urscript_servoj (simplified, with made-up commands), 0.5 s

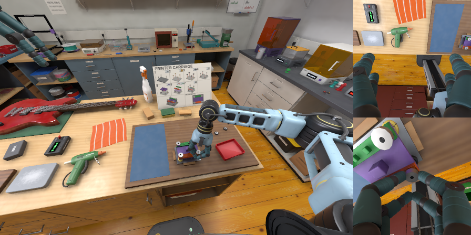R joints 77 53 -88 114 -84 85 0, 372 -154 952, -25 15 -96, -50 -87 0, 14, tips 18 -15 130, 19 15 131, -19 6 127, -19 -6 127. L joints 153 29 -139 59 -42 111 -75, 476 303 1351, 0 0 -100, 0 -100 0, 112, tips 19 66 131, 19 -66 131, -19 -66 131, -19 66 131. Torso joints 746. Base. Head -10 45. Camera 134 -14 1448, 69 -12 -71, -17 -98 0
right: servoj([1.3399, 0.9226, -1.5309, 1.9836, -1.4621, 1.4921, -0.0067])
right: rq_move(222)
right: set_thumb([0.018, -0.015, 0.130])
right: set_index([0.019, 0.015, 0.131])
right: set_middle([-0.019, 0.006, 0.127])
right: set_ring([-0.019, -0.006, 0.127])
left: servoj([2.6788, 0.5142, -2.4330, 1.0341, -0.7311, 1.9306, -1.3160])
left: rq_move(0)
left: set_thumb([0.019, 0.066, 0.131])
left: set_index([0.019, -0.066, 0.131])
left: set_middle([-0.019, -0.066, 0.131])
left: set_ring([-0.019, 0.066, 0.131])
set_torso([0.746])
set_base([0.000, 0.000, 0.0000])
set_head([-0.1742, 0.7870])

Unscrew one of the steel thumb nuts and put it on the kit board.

right: servoj([1.4247, 0.7509, -1.6258, 1.9599, -1.6001, 1.7315, -1.1098])
right: rq_move(255)
right: set_thumb([0.018, -0.001, 0.125])
right: set_index([0.019, -0.006, 0.121])
right: set_middle([-0.019, -0.005, 0.122])
right: set_ring([-0.019, 0.004, 0.122])
left: servoj([2.6797, 0.5142, -2.4327, 1.0335, -0.7303, 1.9322, -1.3158])
set_base([0.000, 0.000, -0.0001])
